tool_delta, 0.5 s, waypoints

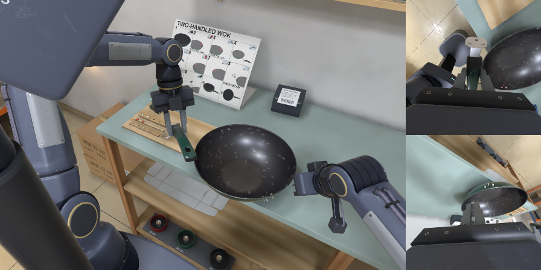R 249 570 444, -9 82 57, -99 -2 -14, 7. L -74 544 623, 9 96 -26, 94 0 33, 31. Base. Camera 746, 0 67 74, 100 0 0

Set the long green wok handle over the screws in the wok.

R505490505491484557497 L500500500500500500470 B500500500
